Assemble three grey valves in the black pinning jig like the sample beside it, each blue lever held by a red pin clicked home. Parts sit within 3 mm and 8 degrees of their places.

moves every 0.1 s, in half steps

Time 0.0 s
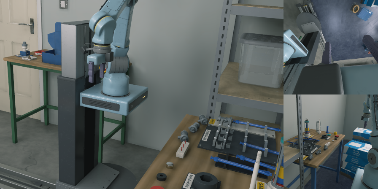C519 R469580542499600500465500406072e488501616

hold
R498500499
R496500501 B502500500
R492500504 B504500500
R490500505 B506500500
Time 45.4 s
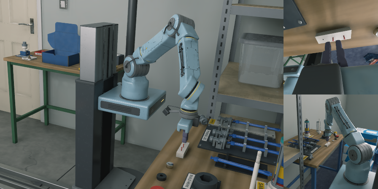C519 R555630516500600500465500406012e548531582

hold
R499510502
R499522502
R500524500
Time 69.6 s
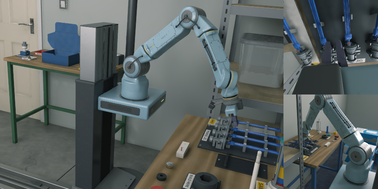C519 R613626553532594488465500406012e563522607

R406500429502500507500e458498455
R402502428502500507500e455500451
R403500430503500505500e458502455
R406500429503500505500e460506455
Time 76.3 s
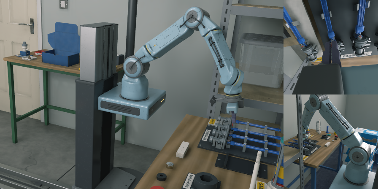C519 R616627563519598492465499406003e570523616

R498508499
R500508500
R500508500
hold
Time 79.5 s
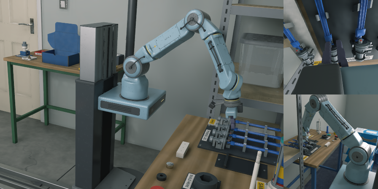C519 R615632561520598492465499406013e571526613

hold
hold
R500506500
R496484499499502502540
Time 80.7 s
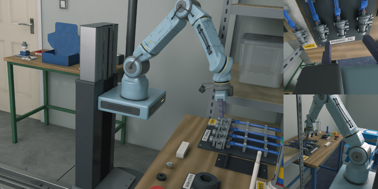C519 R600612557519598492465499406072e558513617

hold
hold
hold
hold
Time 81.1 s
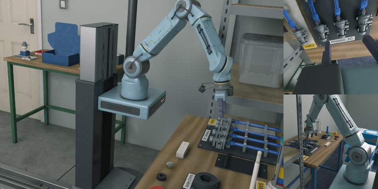C519 R600612557519598492465499406072e558513617

hold
hold
hold
hold
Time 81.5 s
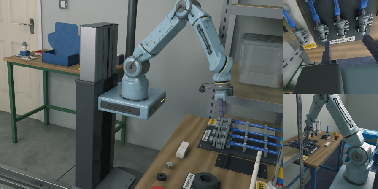C519 R600612557519598492465499406072e558513617

done
